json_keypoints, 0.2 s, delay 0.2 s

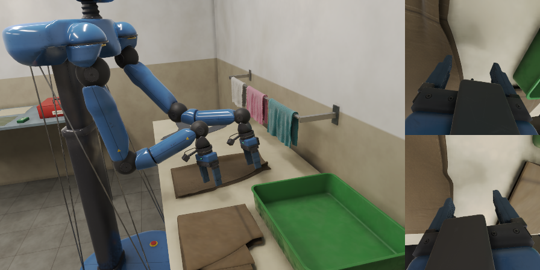R 466 -157 73, 17 -18 -97, 59 -77 25, 80. L 656 -31 79, 20 -20 -96, 28 -93 25, 80. Base. Camera 507 -1246 702, -6 93 -36, 100 3 -7
{"right": {"points": [445.5, -136.1, 188.9, 437.0, -118.9, 60.4, 495.6, -195.8, 84.9]}, "left": {"points": [631.9, -7.8, 194.4, 669.5, -77.7, 91.5, 641.8, 14.9, 66.8]}, "base": [0.0, 0.0, 0.000]}

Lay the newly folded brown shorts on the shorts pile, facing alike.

{"right": {"points": [449.7, -144.1, 199.0, 432.1, -124.1, 71.8, 506.2, -188.2, 90.6]}, "left": {"points": [614.7, -0.4, 204.3, 634.9, -69.7, 96.1, 631.4, 28.5, 78.7]}}
